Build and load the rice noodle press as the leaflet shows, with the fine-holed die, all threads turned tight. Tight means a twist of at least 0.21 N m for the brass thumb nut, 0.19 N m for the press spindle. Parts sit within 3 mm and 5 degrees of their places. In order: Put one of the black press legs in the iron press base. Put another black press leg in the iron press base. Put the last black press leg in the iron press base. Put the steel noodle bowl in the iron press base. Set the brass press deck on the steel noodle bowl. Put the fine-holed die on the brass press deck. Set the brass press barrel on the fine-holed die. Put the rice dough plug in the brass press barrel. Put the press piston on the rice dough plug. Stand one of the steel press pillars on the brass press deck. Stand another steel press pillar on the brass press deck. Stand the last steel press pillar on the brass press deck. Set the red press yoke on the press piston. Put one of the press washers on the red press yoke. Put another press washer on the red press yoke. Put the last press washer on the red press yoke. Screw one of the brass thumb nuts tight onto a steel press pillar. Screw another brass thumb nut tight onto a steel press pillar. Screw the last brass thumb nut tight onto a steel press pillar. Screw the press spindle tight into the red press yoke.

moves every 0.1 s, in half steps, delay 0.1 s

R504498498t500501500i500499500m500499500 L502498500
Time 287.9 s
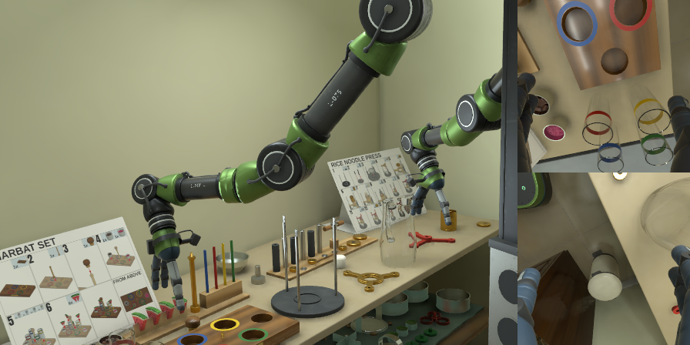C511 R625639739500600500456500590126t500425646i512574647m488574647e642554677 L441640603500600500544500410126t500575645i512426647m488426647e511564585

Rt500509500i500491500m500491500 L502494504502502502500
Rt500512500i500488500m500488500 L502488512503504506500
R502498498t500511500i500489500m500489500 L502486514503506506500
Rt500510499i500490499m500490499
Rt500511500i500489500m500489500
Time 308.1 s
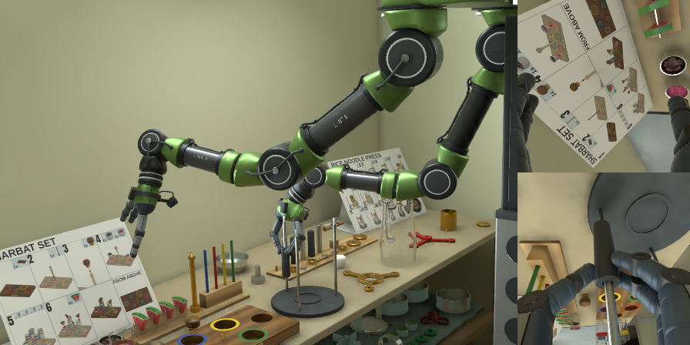C511 R510652706480591464583496444014t500485645i512516646m488516646e617599688 L411618651456587521526535410126t500575645i512426647m488426647e511572622

R504550499
R502536500
R502526500
R502514500
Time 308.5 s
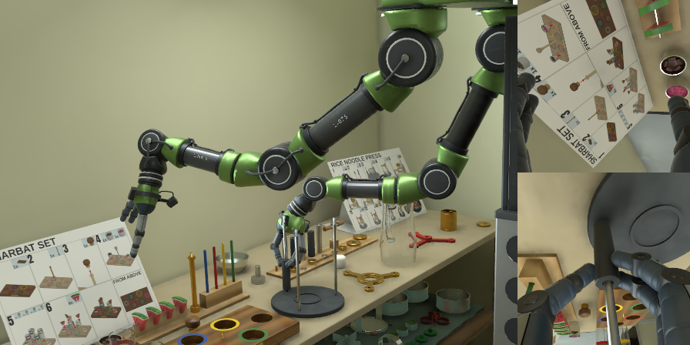C511 R510661706480591464583496444014t500485645i512516646m488516646e617599688 L411618651456587521526535410126t500575645i512426647m488426647e511572622

hold
hold
hold
R504500499t500504499i500496499m500495499
Rt500501500i500499500m500499500
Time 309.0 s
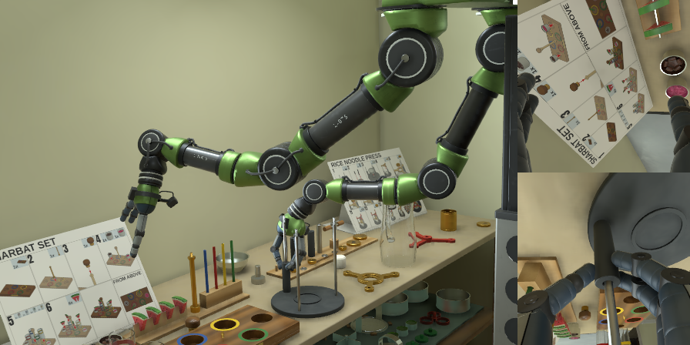C511 R510663706480591464583496444014t500485645i512516646m488516646e617599688 L411618651456587521526535410126t500575645i512426647m488426647e511572622

Rt500498500i500502500m500501500
Rt500497500i500503500m500503500
Rt500496499i500504500m500504499
Rt500491500i500508500m500508500
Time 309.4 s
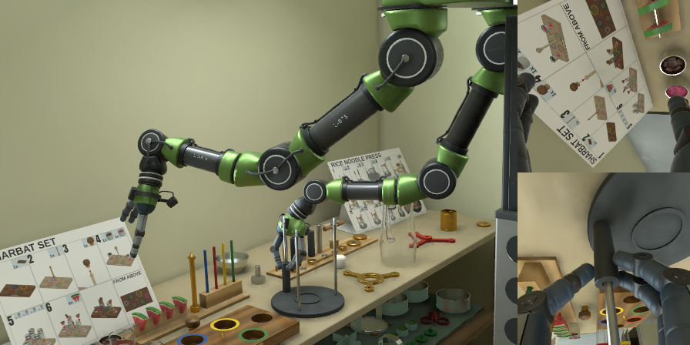C511 R510663706480591464583496444019t500482646i512518646m488518647e617599688 L411618651456587521526535410126t500575645i512426647m488426647e511572622

R502498500t500493500i500506500
Rm500503500
Ri500501500
hold
R504490501
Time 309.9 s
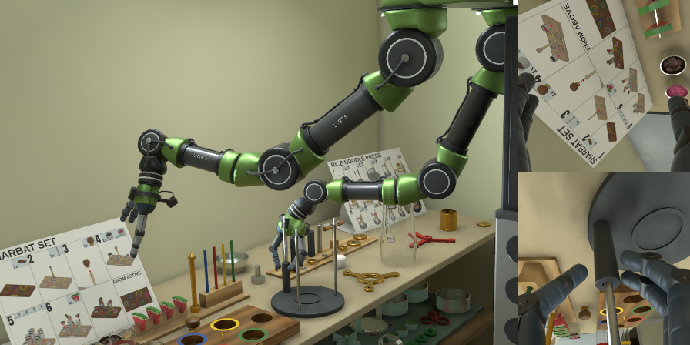C511 R510663706480591464583496444033t500475646i512524646m488524646e617599688 L411617651456587521526535410126t500575645i512426647m488426647e511572622

R507478505
R509460511
R512444515500502500500
R515436536500510500500
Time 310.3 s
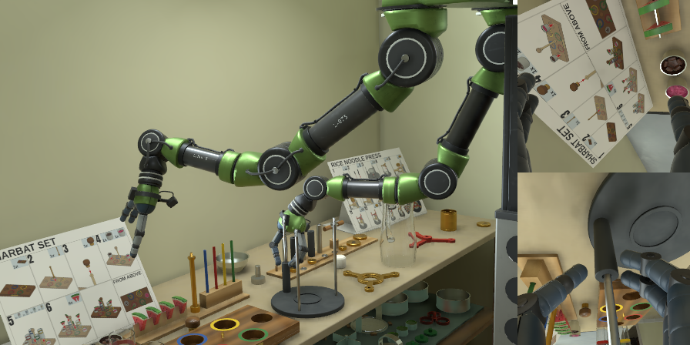C511 R510659707480591464583496444033t500475646i512524646m488524646e618599688 L411618651456587521526535410126t500575645i512426647m488426647e511572622

R519436568502520500500
R524444608502530502500
R526454638502538502500
R527466660502542502500
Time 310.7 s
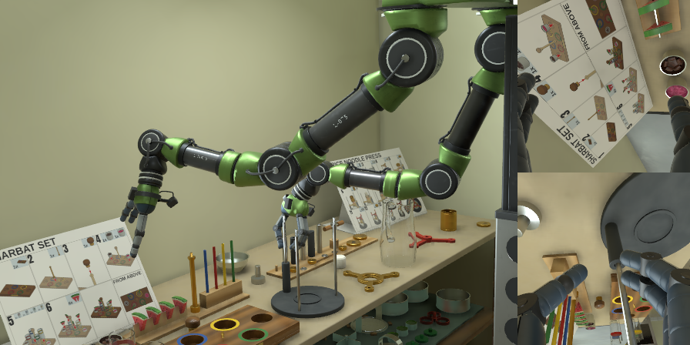C511 R513649719475591468576497435033t500475646i512524646m488524646e620599690 L411618651456587521526535410126t500575645i512426647m488426647e511572622

R526474670502544502500
R526484670502546502500
R525490666502546502500
R524502652502544502500
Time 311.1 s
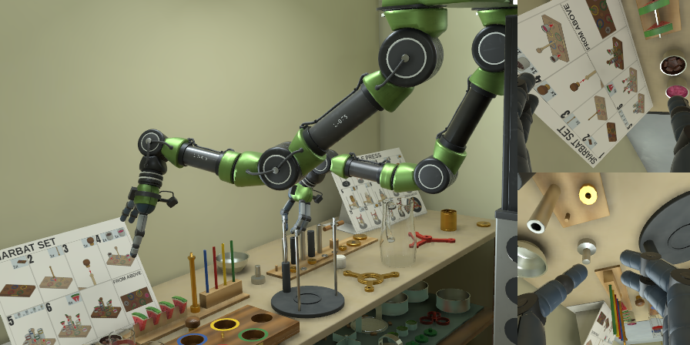C511 R517646746467591475557498418033t500475646i512524646m488524646e618597697 L411618651456587521526535410126t500575645i512426647m488426647e511572622

R521514630504538501500
R516528595504530501500
R511538555504520499500
R507534525502512500500
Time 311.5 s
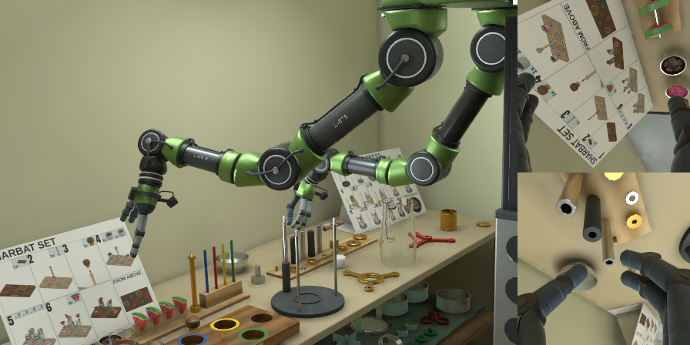C511 R519648767462591483539499408033t500475646i512524646m488524646e615594705 L411617651456587521526535410126t500575645i512426647m488426647e511572622

hold
hold
hold
hold
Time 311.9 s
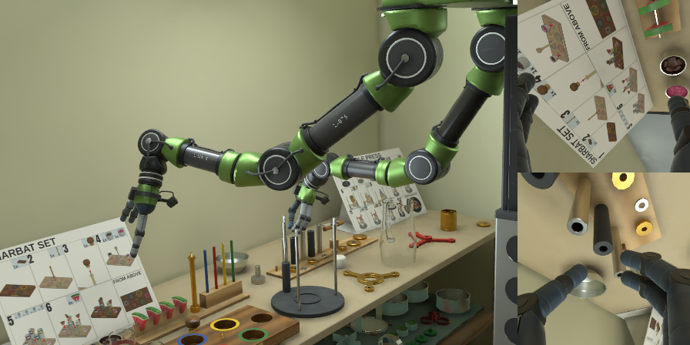C511 R520652769462591485536500407033t500475646i512524646m488524646e615593706 L411617651456587521526535410126t500575645i512426647m488426647e511572622

R500516500t500502500i500499500m500499500
R500534500t500506498i500496499m500496499
R500548500t500502500i500499500m500499500
R500552500t500505498i500496499m500496499
R502546500t500498501i500500501m500500501
